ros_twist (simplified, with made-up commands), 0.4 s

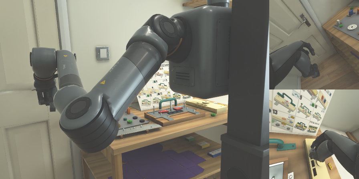R 513 -351 85, 1 0 -100, 77 -64 1, 13, tips 16 30 124, 25 61 124, 6 57 125, -14 43 57. L 402 469 152, 1 -1 -100, -100 0 -1, 19, tips 17 -22 107, 26 -71 109, 6 -44 75, -13 -41 67. Base. Camera -416 546 356, 87 -46 -18, -47 -88 -4

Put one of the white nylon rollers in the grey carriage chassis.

right_twist: {linear: {x: -0.120, y: 0.189, z: 0.027}, angular: {x: -0.01, y: 0.00, z: -0.56}}
right_gripper: {position: 0.001}
right_thumb: {thumb_x: 0.000, thumb_y: 0.000, thumb_z: 0.000}
right_index: {index_x: 0.000, index_y: 0.000, index_z: 0.000}
right_middle: {middle_x: 0.000, middle_y: 0.000, middle_z: 0.000}
right_ring: {ring_x: 0.000, ring_y: 0.000, ring_z: 0.000}
left_twist: {linear: {x: 0.000, y: 0.000, z: 0.000}, angular: {x: 0.00, y: 0.00, z: 0.00}}
left_gripper: {position: 0.019}
left_thumb: {thumb_x: 0.000, thumb_y: 0.000, thumb_z: 0.000}
left_index: {index_x: 0.000, index_y: 0.000, index_z: 0.000}
left_middle: {middle_x: 0.000, middle_y: 0.000, middle_z: 0.000}
left_ring: {ring_x: 0.000, ring_y: 0.000, ring_z: 0.000}
cmd_vel: {linear: {x: 0.000, y: 0.000}, angular: {z: 0.000}}
